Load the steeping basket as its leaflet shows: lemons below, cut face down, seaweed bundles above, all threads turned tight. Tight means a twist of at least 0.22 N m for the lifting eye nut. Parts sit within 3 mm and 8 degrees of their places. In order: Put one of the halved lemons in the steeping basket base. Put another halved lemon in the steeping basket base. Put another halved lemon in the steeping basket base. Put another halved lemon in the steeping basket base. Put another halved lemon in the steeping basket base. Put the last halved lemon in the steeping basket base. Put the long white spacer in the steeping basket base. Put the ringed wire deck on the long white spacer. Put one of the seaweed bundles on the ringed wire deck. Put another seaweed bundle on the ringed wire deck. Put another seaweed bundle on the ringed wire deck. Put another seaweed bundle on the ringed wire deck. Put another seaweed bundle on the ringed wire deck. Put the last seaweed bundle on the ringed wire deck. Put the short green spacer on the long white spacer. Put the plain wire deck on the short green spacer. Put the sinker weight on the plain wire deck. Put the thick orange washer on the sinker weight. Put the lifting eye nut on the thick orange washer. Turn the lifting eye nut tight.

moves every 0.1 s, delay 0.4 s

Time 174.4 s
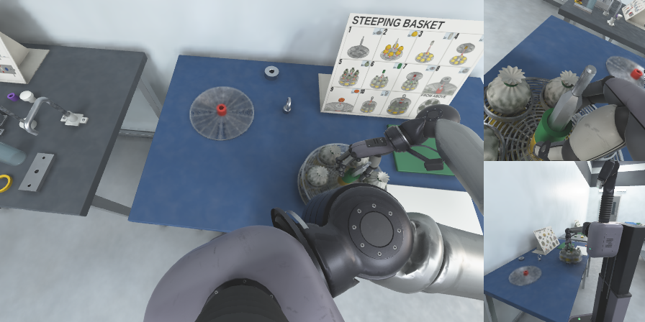C566 R574631299490589456403501525042t514511605i520565606m505566605r491535550e604578242 E476567

hold
Rr500500501
hold
hold
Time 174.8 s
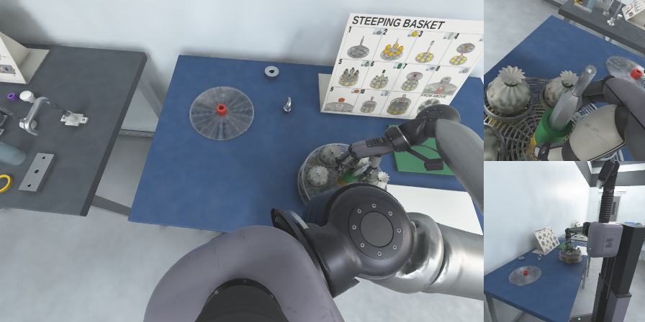C566 R574631299490589456403501525043t513512605i520567606m505567605r492534555e604578242 E476567

R500491505
R501481510
R499469517500499500500
R493464523501499500500
R477471528502497499500
R459483532504495499500
R443496533505494499500
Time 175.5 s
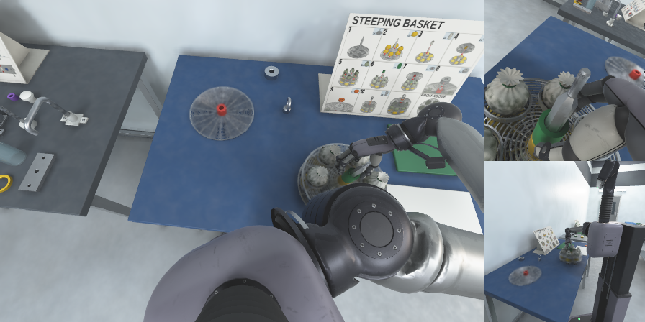C566 R575629300490590457403501526042t513512605i520567606m505567605r492534556e604577243 E476567

R434504533506493499500
R430509530506493499500
R428511527507493499500
R426512524507493500500
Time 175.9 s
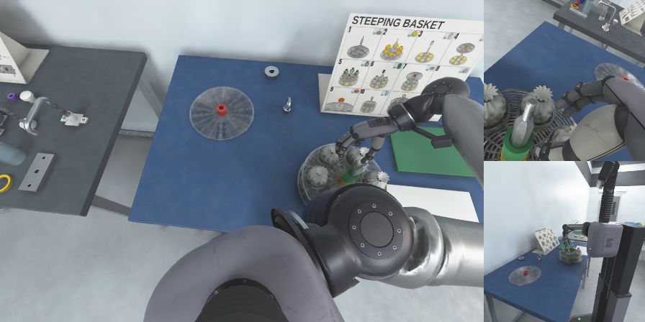C566 R570620307491590458403502523042t513512605i520567606m505567605r492534556e605576250 E476567

R425513520507493500500
R424513516507493500500
R423513512507493500500
R423513509508493501500
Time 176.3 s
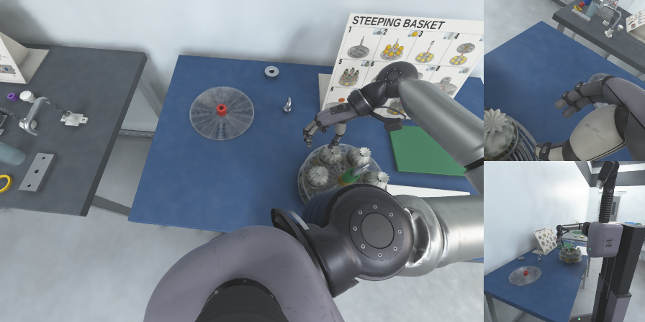C566 R550622317496593463401502516042t513512605i520567606m505567605r492534556e606575265 E476567

R423513506508493501500
R422513504508492501500
R422513503507492501500
R422513503507492501500
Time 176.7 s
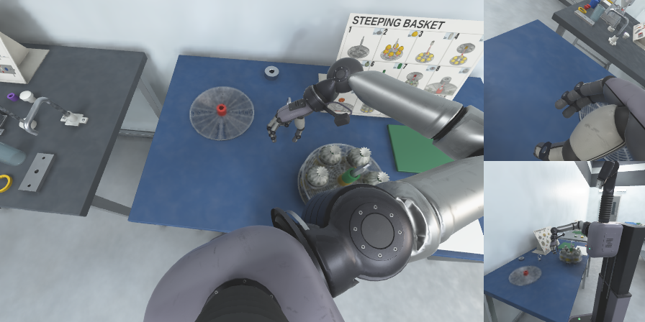C566 R528626322499595469400502508042t513512605i520567606m505567605r492534556e601573284 E476567

R422513503507493501500e441496555
R423513502507493501500e436497549
R422513500507493501500e434500543
R422513497508493501500e430501537
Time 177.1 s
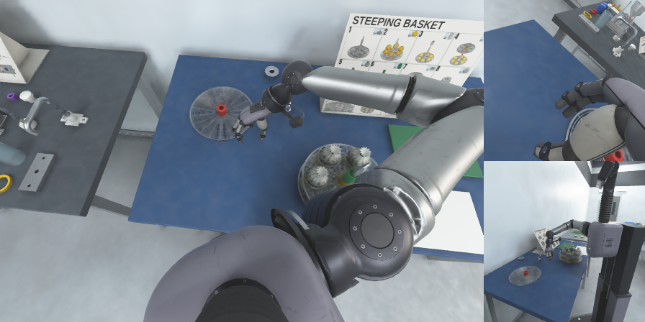C566 R505630324501597476400501500042t513512605i520567606m505567605r492534556e590570303 E476567

R422513494508492501500
R423513490508492501500
R424513487507493502500
R425513484507493502500e426505511
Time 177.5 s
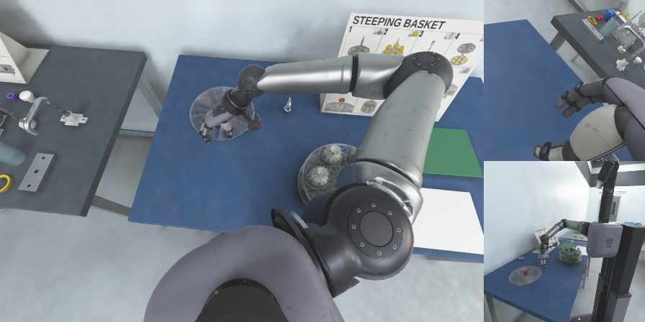C566 R482634325502598482400501492042t513512605i520567606m505567605r492534556e571568319 E476567

R425513481507493502500e426507505
R428512479507493502500
R432510478506494502500
R443509481505495502500
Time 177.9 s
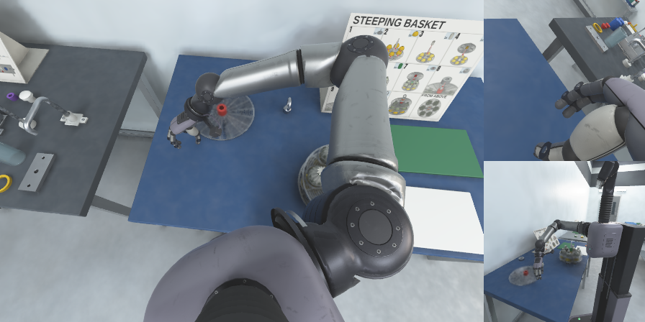C566 R456638323502600491401501483042t513512605i520567606m505567605r492534556e543569328 E476567

R456507485504496502500e457509491
R472504490503497501500e474507493
hold
hold
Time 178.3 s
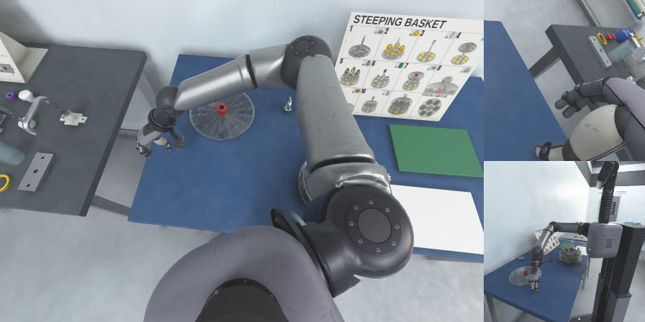C566 R437641317502600496403501477042t513512605i520567606m505567605r492534556e527570327 E476567

hold
hold
hold
hold
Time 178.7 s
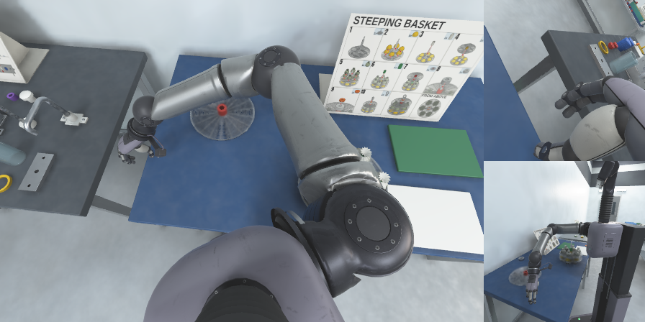C566 R426644314501600499404500473042t513512605i520567606m505567605r492534556e516573325 E476567

R500500499
R501500499
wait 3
B500500499
B501500492
B502500479
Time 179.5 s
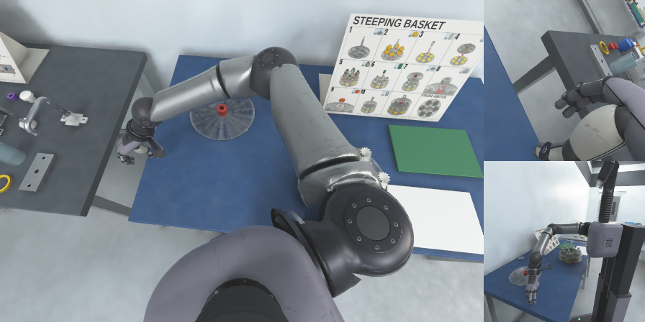C566 R425644314500600500404500473042t513512605i520567606m505567605r492534556e516573325 E476567

B503499464
B504498450
B505498439
B506498430
B506498425
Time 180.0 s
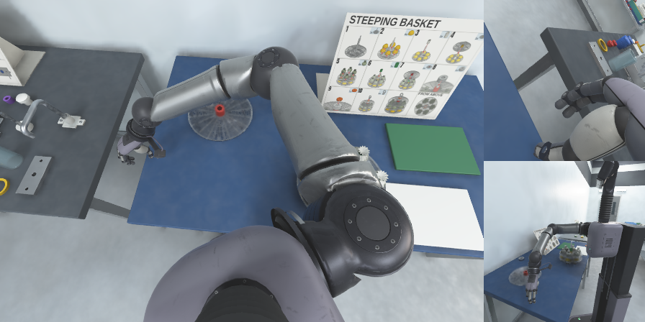C566 R426644314500600500404500473042t513512605i520567606m505567605r492534556e518573325 E476567

B506498423
B506498425
B506498430
B505498438
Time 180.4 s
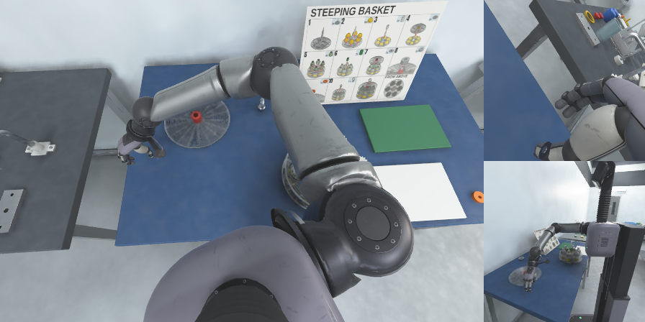C566 R426644314500600500404500473042t513512605i520567606m505567605r492534556e516573325 E476567

B504498449
B503499462
B502500478
B503500492
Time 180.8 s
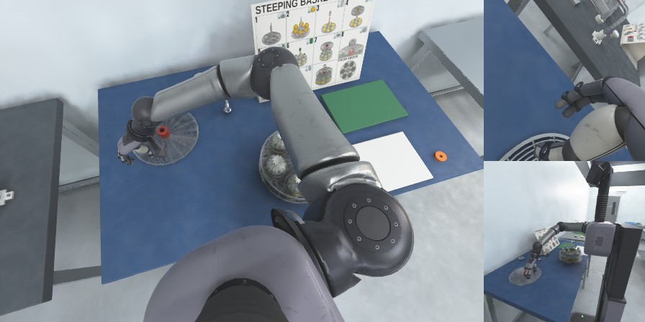C566 R426644314500600500404500473042t513512605i520567606m505567605r492534556e518573325 E476567

B514500499
B529500501
B541499500
B543499500
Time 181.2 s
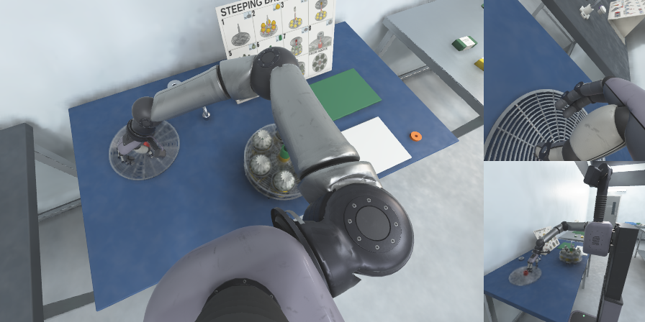C566 R425644313500600500404500473042t513512605i520567606m505567605r492534556e516573325 E476567

B536499500
B519500500
hold
hold
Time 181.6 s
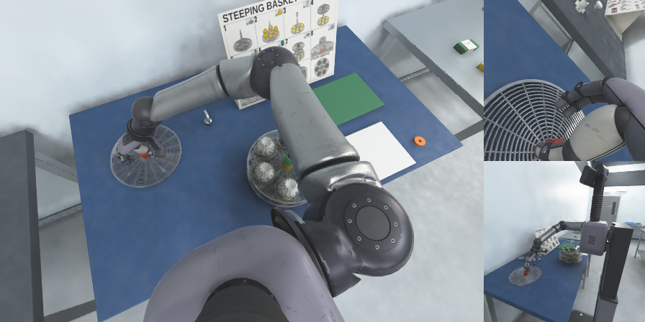C566 R425644314500600500404500473042t513512605i520567606m505567605r492534556e516573326 E476567

hold
hold
hold
hold
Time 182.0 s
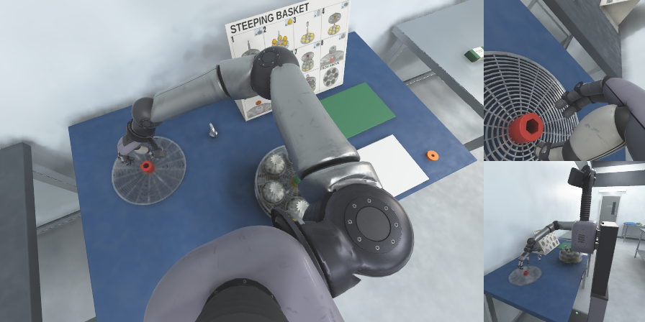C567 R426644312500600499404500473042t513512605i520567606m505567605r492534556e517573323 E476567

hold
hold
hold
hold
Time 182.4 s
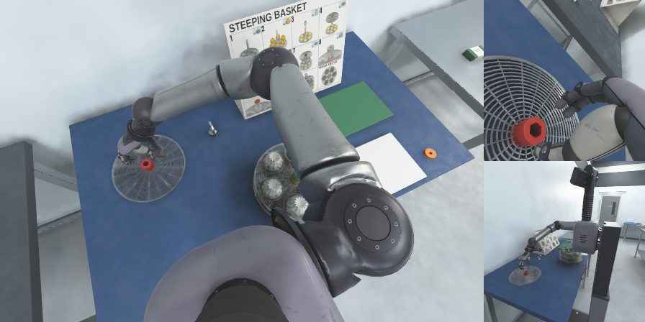C566 R426644313500600500404500473042t513512605i520567606m505567605r492534556e516573325 E476567

R498499499t500497500i500503500m500503500
R497498499
R497497499
hold
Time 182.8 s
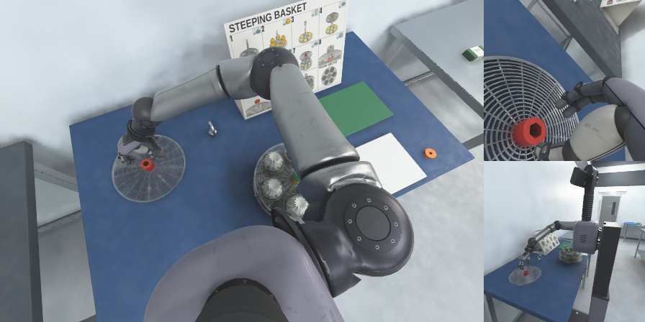C566 R426644314500600500404500473042t513512605i520567606m505567605r492534556e516573325 E476567

hold
hold
hold
hold
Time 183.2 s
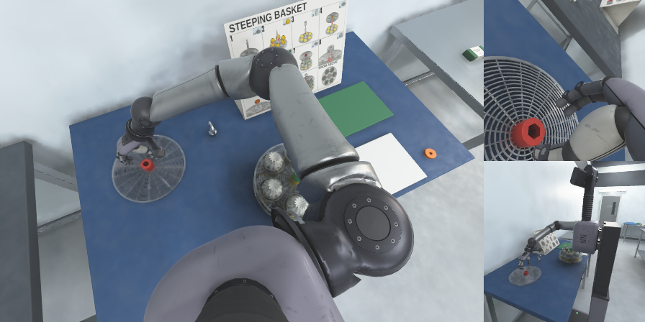C566 R425644314500600500404500473047t512510605i520569606m505569605r492534556e516573325 E476567

R499500499
R499501498
hold
hold
R500500499
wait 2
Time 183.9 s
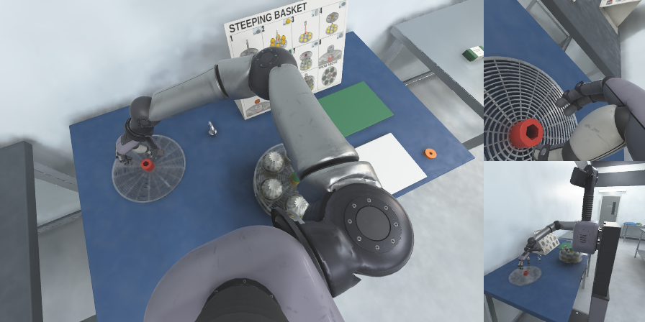C566 R425644314500600500404500473048t512509605i520569606m505570605r492534556e515573325 E476567

R501506499
R501514499
R501523499
R500528499501499500500
R500528499
R500525500t500504500i500496500m500496500
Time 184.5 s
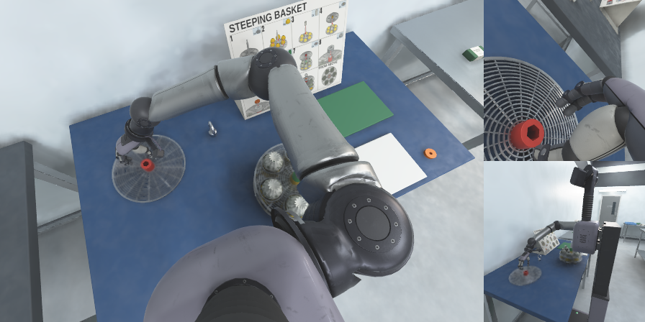C566 R425644313500600500404500473048t512509605i520569606m505570605r492534556e515573325 E476567

R500518499t500505500i500495500m500495500
R500511499i500495500m500495500
Rt500505500i500495500m500495500
R500502499t500504500i500494500m500495500
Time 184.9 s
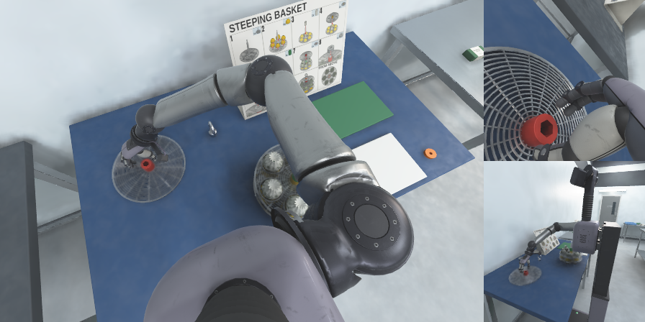C566 R425652313500600500404500473048t512509605i520569606m505570605r492534556e514577324 E476567

Rt500505500i500494500m500495500
Rt500505500i500494500m500495500
Rt500506500i500499500m500499500
Rt500503500
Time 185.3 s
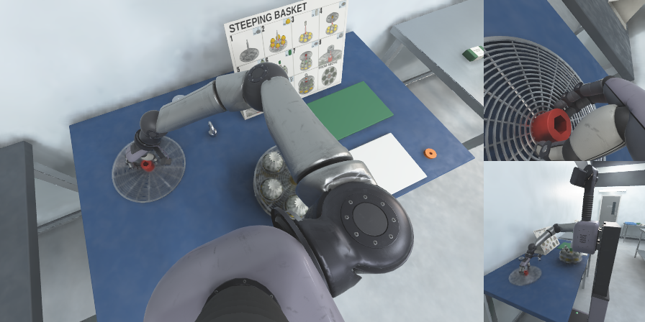C566 R425656313500600500404500472038t513514605i520564606m505564605r492534556e513580323 E476567

Rt501513497i499492498m500493498r500500499
Rt502524491i498485496m500487495r500500497
Rt504533486i497480494m500482493
hold
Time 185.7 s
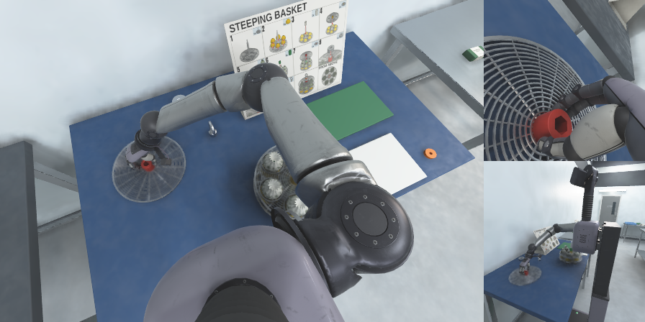C566 R425657313500600500404500472029t513519605i520560606m505561606r492534556e513580323 E476567

Rt504533486i498481494m499483493r500500498
Rr500500498
Rm499483493r500500498
hold
R500498499r500500498
R500490499e505497502
R501479499
R504463500500499501500r500501498
R510451501500498500500
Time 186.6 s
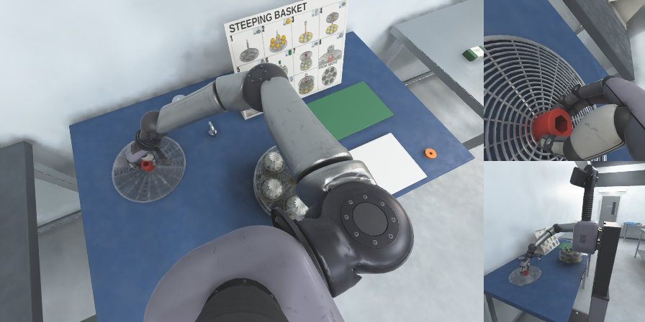C566 R425657313500600500404500472025t513521605i521558606m506559605r492534551e513580323 E476567

R517440502500496500500
R524434503500493500500e533469509
R528431504500492500500r499501499
R530431504500491500500
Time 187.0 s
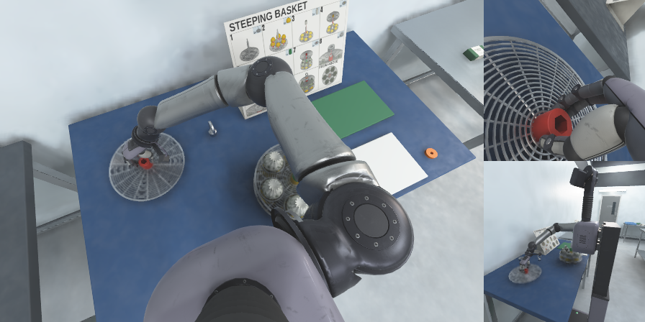C566 R426650313500600500404500472025t513521605i521558606m506559605r492534548e515577324 E476567

R531430505500491500500
R531430504500491500500e535475500
R532430504500491500500e534479499
R533432504500491500500
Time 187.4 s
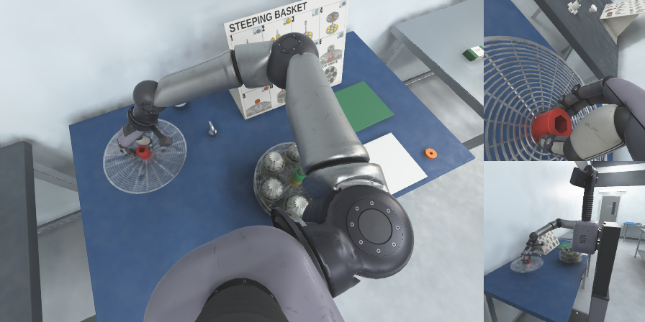C566 R432631315500600501406500466025t513521605i521558606m506559605r491535547e523568327 E476567

R539436503500489499500
R545442503499487499500
R555453500499485499500
R562464499499483500500
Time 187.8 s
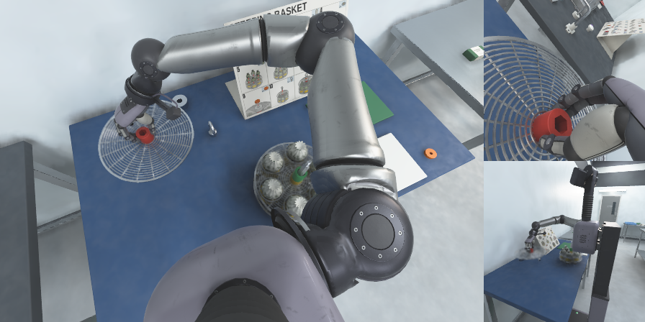C566 R442611317499600501409500458025t513521605i521558606m506559605r491536547e534560327 E476567

R569477497500482500500e552506489
R572487495500480500500
R574494493500480499500
R574497490499479499500
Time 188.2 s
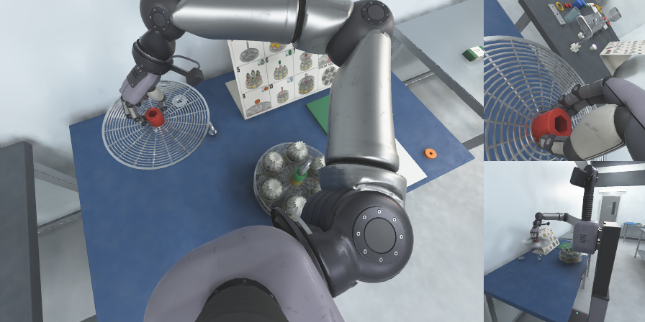C566 R456594318500600500416500446025t513521605i521558606m506559605r491536547e545555326 E476567

R573498487499479499500
R573499485499479499500
R572499482500479499500
R572500480500479499500
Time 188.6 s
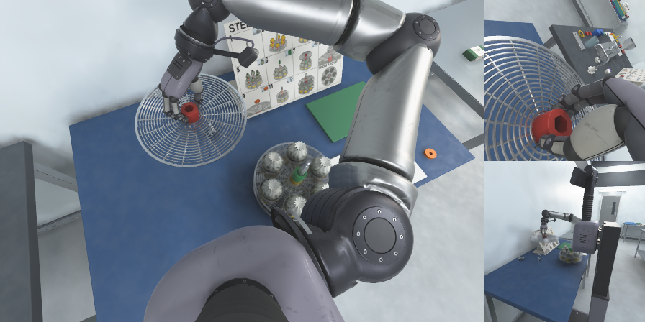C566 R480590317499600501430500429025t513521605i521558606m506559605r491536547e566558321 E476567

R571501478500479499500
R570504476499479499500
R569509474499479499500
R567513472499479499500t505533486
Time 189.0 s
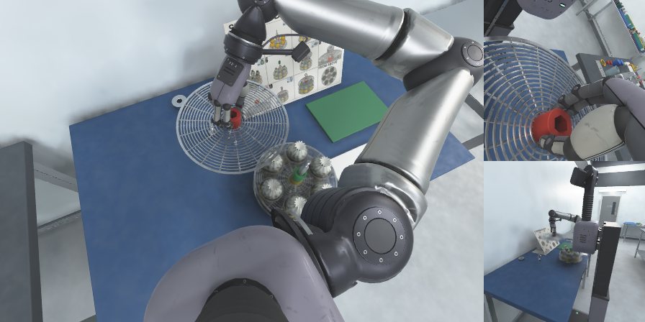C566 R499590314499600501445500417025t513521605i521558606m506559605r491536547e577560314 E476567

R563516472499479499500
R557517473499480499500
R543520478499485499500
R527521485499490499500
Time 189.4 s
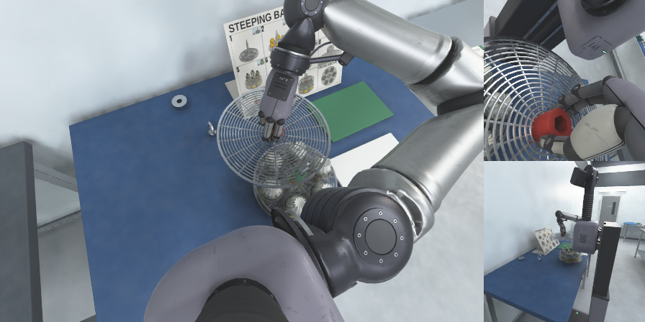C566 R521592307499600501464500407025t513521605i521558606m506559605r491536547e590564303 E476567

R514517492
hold
hold
hold
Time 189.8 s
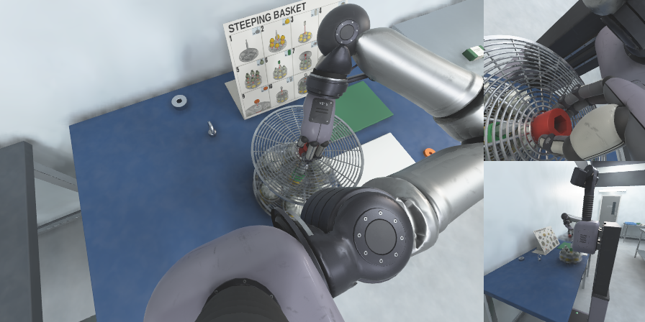C566 R538598300499600500482500402025t514521605i521558606m506559605r491536547e599570289 E476567

R499499499
hold
hold
hold
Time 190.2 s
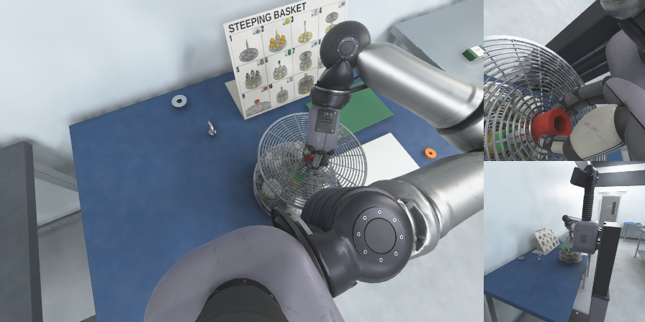C566 R540602299500600500485500401025t514521605i521558606m506558605r491536547e601571284 E476567

R498498500
hold
hold
R498499500
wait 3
R498503499500499500500
R498508498501498500500
R498512498
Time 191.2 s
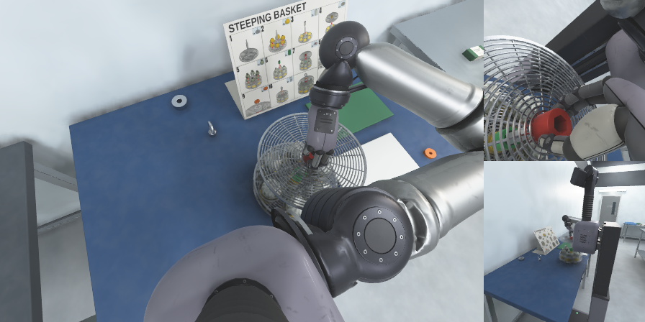C566 R540602299500600500485500401025t514521605i521558606m506558605r491536547e601571285 E476567

R498514498
R499516499
R499519499
R499520500
R499520499
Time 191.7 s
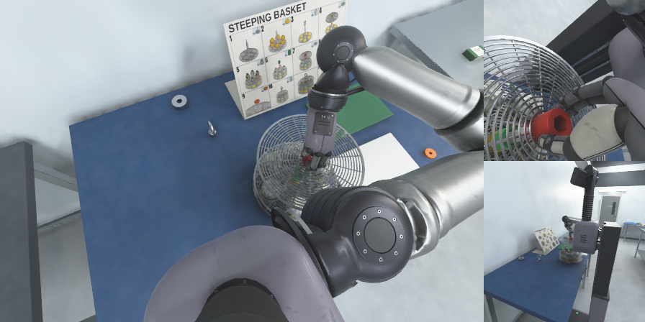C566 R540604299500600500487500401025t514521605i521558606m506558605r491536547e601571285 E476567

R499521499
R499521499
R499522499
R499522500
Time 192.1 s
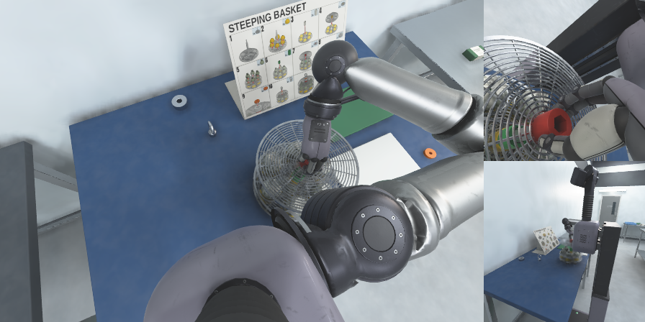C566 R540610299500600500487501401025t514521605i521558606m506558605r491536547e601572284 E476567

R499520500
R499516500
R499510500
hold
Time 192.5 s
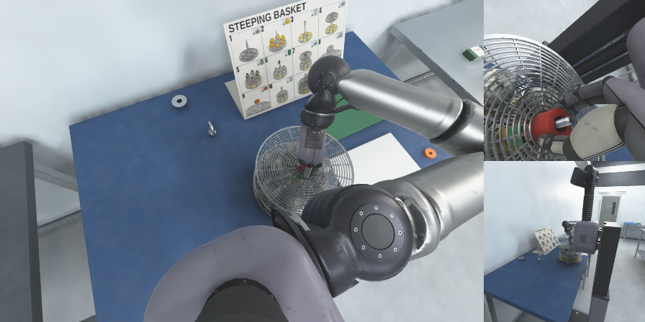C566 R540617298500600500487500401025t514521605i521558606m506558605r491536547e601572284 E476567

hold
hold
hold
R498500500t501518495i498490498m499492498
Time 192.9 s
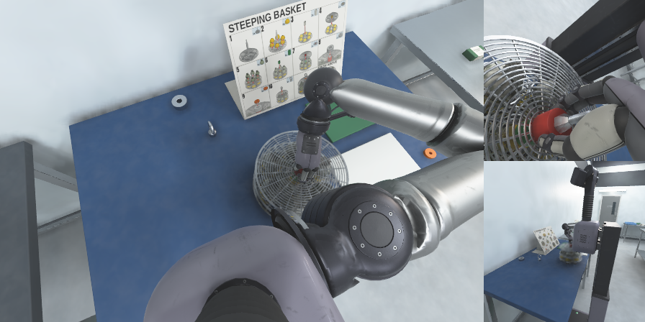C566 R540623299500600501487501401025t514521605i521558606m506558605r491536547e601572284 E476567

Rt500501500i500499500m500499500
Rt500498500i500501500m500501500
Rt500497500i500502500m500502500
R499499500t500497499i500504499m500504499
Rt500492499i500507499m500508499r500499502
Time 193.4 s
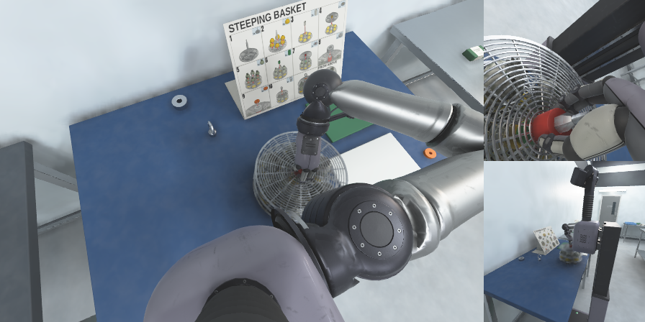C566 R540623299500600501487501401026t514520605i521558606m506559605r491536547e601572284 E476567

Rt499493500m500507500r500499504
Rt499495500i499504500m500503500
Rt499499500r501499505
Rr501499504
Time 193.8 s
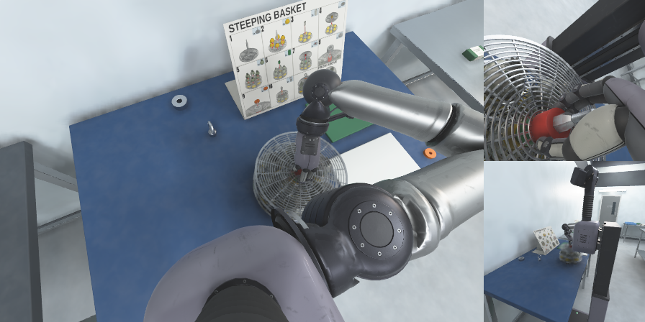C566 R540623299500600501487501401035t514516604i521563605m506563605r491536547e601572284 E476567

Rr500499504
hold
Rr500500502
hold
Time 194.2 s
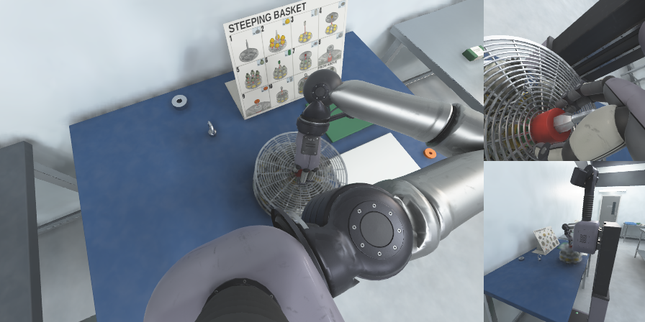C566 R540623299500600501487501401043t513511604i520567605m506567605r491534552e601572284 E476567

hold
R499489499
R498478500e500496499
R498463500
R495456502500502500500t500496500i500504500m500505500
R485461511500508500500t500488500i500513500m500513500
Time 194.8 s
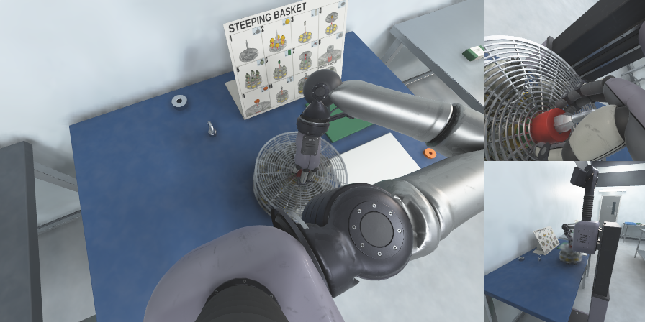C566 R540623299500600501487501401043t513511604i520567605m506567605r492534556e601572284 E476567

R473474521500515500500t500487500i500513500m500513500
R462491530499521500500
R456505536499525500500
R453513538500526500500
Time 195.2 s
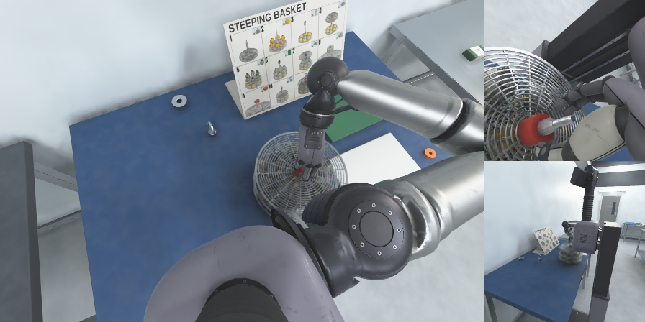C566 R539615299500600501487501401044t513511604i520567605m506567605r492534556e601571284 E476567

R452517539500527500500
R452519539501527500500
R451519539501528500500
R451520539501528500500
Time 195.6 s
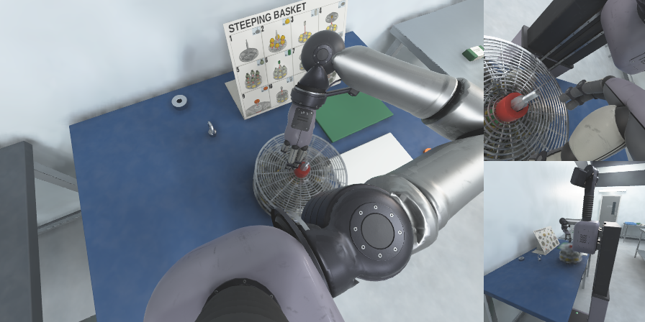C566 R530609306500600500469500405069t513499604i520580605m506580605r492534556e597570292 E476567

R451519539501528500500e474503529
R452519539500528501500e473505527
R452519539501528501500e472505526
R452519539501528501500e470504525
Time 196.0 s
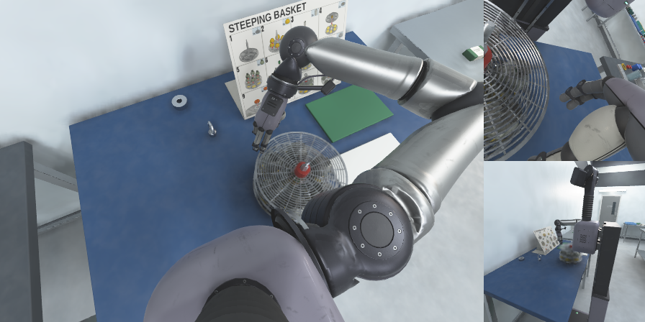C566 R516614318501600500444500417070t513498604i520580605m506580605r492534556e590569303 E476567

R452520539501528501500e468504523
R452520539501528501500e466504523
R452520538501528500500e465505521
R452519538501528500500e463505520
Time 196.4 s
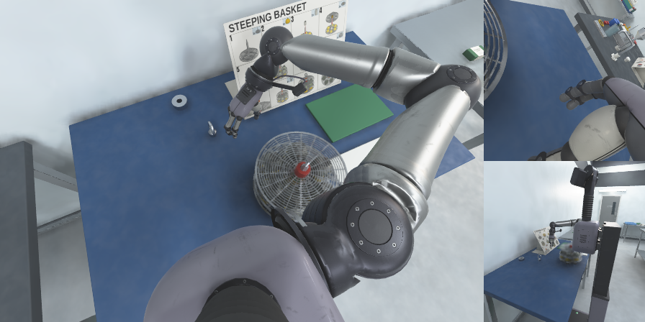C566 R500621331501600499420500440070t513498604i520580605m506580605r492534556e579569314 E476567

R452519539501528500500
R452519539501528501500
R452519539501527501500
R452519539501527500500
